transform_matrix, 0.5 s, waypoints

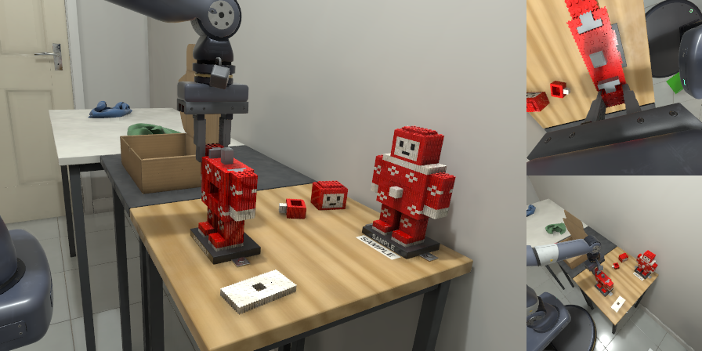R 436 -92 147, -1 0 -100, -100 8 1, 31. Base. Camera 132 -676 321, 55 78 -30, 82 -56 6
matrix: -0.084 -0.996 -0.006 0.436 -0.996 0.084 0.000 -0.092 0.000 0.006 -1.000 0.147; gripper: 0.031
base: 0.000 0.000 0.000

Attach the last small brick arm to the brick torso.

matrix: -0.084 -0.996 -0.007 0.437 -0.996 0.084 0.000 -0.092 0.001 0.007 -1.000 0.131; gripper: 0.000
